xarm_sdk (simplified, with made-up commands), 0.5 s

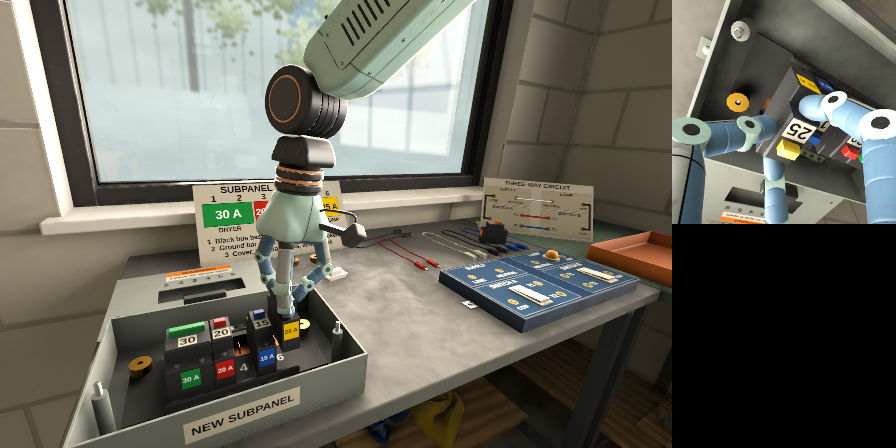R 395 159 104, 2 10 -99, 18 98 10, 32, tips 0 -14 140, 28 6 144, -28 6 144. Base. Camera 59 332 330, 76 -57 -30, -59 -81 5
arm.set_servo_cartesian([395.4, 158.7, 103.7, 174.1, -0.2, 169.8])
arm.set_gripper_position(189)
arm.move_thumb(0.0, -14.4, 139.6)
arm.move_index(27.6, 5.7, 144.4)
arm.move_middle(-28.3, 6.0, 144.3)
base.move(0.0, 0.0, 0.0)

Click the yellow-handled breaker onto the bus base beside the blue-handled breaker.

arm.set_servo_cartesian([396.4, 163.1, 88.1, 173.5, -0.1, 169.3])
arm.set_gripper_position(102)
arm.move_thumb(0.0, -14.4, 139.9)
arm.move_index(3.4, 2.0, 134.5)
arm.move_middle(-3.6, 2.1, 134.5)
